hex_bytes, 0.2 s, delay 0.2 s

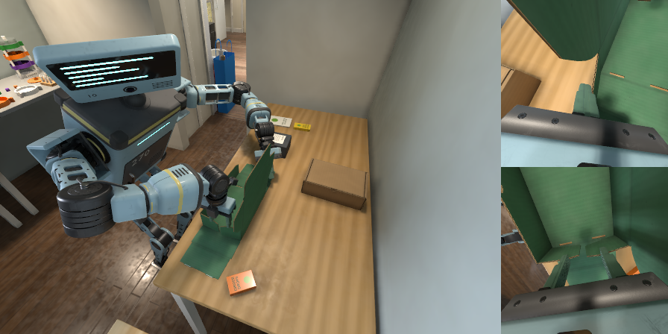R -103 695 484, 1 100 0, 92 -1 -39, 57. L 97 722 740, 14 73 -66, -92 34 17, 0. Base. Camera 780, 0 67 74, 100 -1 0

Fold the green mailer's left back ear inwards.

80080080080080080076D8DE90D7CA7EF5FC8C7FF5800800800
